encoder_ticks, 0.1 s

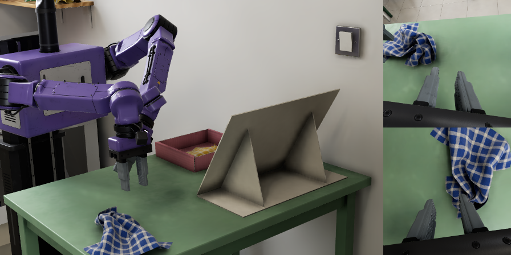R joints 101 24 75 52 -46 -102 -111, 672 -221 117, 8 -1 -100, -20 -98 -1, 40. L joints 121 1 46 82 3 -27 100, 542 -145 105, 14 -68 -72, -92 18 -34, 29. Torso joints 663. Base. Camera 1759 -1187 685, -65 71 -28, 74 67 -3
3203,2324,2900,2637,1521,887,786,40,3424,2061,2572,2984,2082,1742,3187,29,663,0,0,2048

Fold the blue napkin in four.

3200,2299,2899,2615,1521,888,779,41,3426,2066,2569,2989,2082,1746,3186,29,663,0,0,2044
